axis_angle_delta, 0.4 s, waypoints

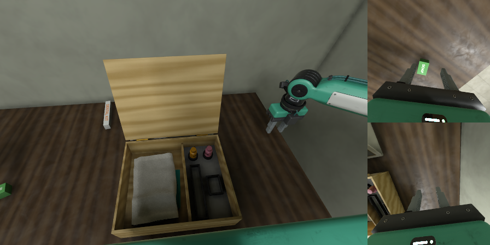R 502 -401 183, 0 0 -100, 1 -100 0, 38. L 432 640 124, 0 -1 -100, -88 -48 1, 65. Base. Head -6 49. Camera 132 -7 686, 66 -7 -75, -10 -100 0

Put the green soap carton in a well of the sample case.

right position: 0.0 0.0 0.0; rotation: -0.20 -0.98 0.08 0.1
left position: -0.5 5.1 -4.0; rotation: 0.12 -0.13 -0.98 4.1
base: 0.0 0.0 0.0
